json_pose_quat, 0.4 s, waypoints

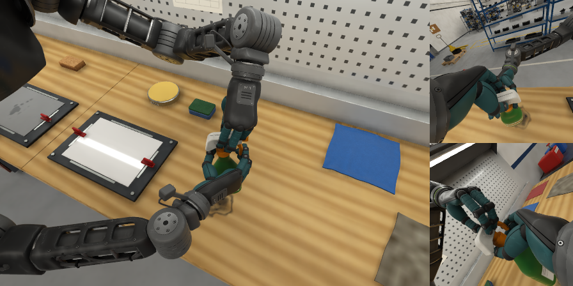R 538 192 236, -49 86 -12, 87 49 -1, 48, tips 16 26 123, 21 96 124, 3 82 124, -12 87 121. L 540 189 284, -22 -12 -97, -50 87 0, 18, tips 15 -30 124, 25 -62 125, 7 -63 125, -10 -43 55. Camera 698 -106 701, -32 52 -79, 87 49 -3
{"right": {"position": [0.538, 0.192, 0.236], "rotation": [0.574, -0.379, -0.645, -0.332], "gripper": 0.048, "thumb": [0.016, 0.026, 0.123], "index": [0.021, 0.096, 0.124], "middle": [0.003, 0.082, 0.124], "ring": [-0.012, 0.087, 0.121]}, "left": {"position": [0.540, 0.189, 0.284], "rotation": [0.122, 0.254, -0.959, 0.032], "gripper": 0.018, "thumb": [0.015, -0.030, 0.124], "index": [0.025, -0.062, 0.125], "middle": [0.007, -0.063, 0.125], "ring": [-0.010, -0.043, 0.055]}}

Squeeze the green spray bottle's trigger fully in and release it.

{"right": {"position": [0.539, 0.191, 0.238], "rotation": [0.573, -0.377, -0.646, -0.334], "gripper": 0.095, "thumb": [0.015, -0.004, 0.124], "index": [0.021, 0.108, 0.123], "middle": [0.005, 0.106, 0.124], "ring": [-0.013, 0.097, 0.122]}, "left": {"position": [0.541, 0.190, 0.285], "rotation": [0.123, 0.255, -0.959, 0.030], "gripper": 0.003, "thumb": [0.019, -0.056, 0.114], "index": [0.021, -0.048, 0.120], "middle": [0.006, -0.051, 0.119], "ring": [-0.010, -0.043, 0.056]}}
